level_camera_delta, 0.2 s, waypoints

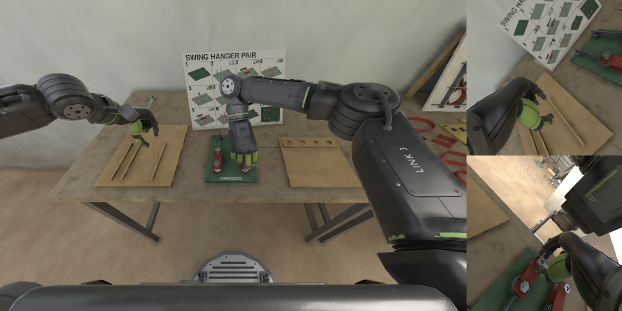R 43 402 317, 0 100 -3, 24 -3 -97, 23, tips 14 28 124, 23 65 125, 6 65 125, -10 41 65, -21 39 59. L -266 349 366, 0 100 0, -26 0 -97, 22, tips 15 -21 124, 15 -72 125, 7 -44 74, -10 -40 66, -21 -39 59. Base. Head 0 50. Camera 463, 0 77 64, 100 0 0

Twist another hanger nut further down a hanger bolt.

R500506500500501500490t501509499i500496500m500494499r500500500l500500499 L500500500500500500499t500500500i500501500m500500500r500500500l500500500 B500500500
